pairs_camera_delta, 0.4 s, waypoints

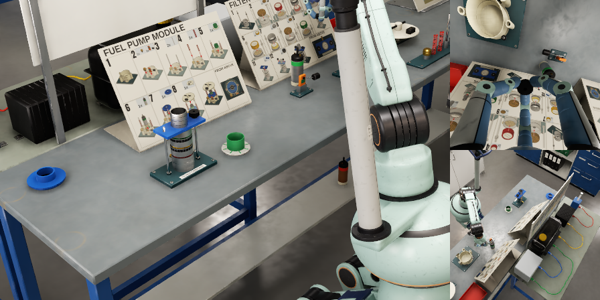R 302 -427 2037, 5 85 52, -89 28 -37, 21, tips 0 -17 146, 16 9 146, -17 10 146. Base. Camera 910, -5 -86 -51

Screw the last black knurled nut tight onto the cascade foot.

position x=-91 y=+53 z=-102 rotation rx=-0.4 ry=+4.5 rz=+3.2 grip=-15 thumb thumb_x=+0 thumb_y=+12 thumb_z=-6 index index_x=-16 index_y=-8 index_z=-8 middle middle_x=+16 middle_y=-9 middle_z=-9 | base forward=+0 left=+0 turn_left=+0.0
